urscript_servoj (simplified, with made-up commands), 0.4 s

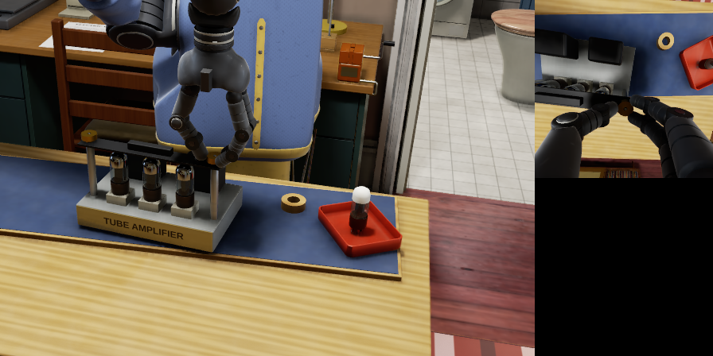R joints 137 21 -114 106 -72 40 94, 682 -23 189, 0 1 -100, 21 98 1, 16, tips 0 -21 176, 15 19 178, -15 18 178. Torso joints 452. Camera 1725 33 725, -87 3 -49, 1 100 5
servoj([2.3825, 0.3602, -1.9923, 1.8469, -1.2579, 0.6915, 1.6449])
rq_move(227)
set_thumb([0.000, -0.021, 0.176])
set_index([0.015, 0.019, 0.178])
set_middle([-0.015, 0.018, 0.178])
set_torso([0.452])

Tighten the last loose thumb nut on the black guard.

servoj([2.3829, 0.3600, -1.9926, 1.8469, -1.2566, 0.6920, 1.6389])
rq_move(214)
set_thumb([0.000, -0.024, 0.176])
set_index([0.015, 0.023, 0.178])
set_middle([-0.015, 0.023, 0.178])
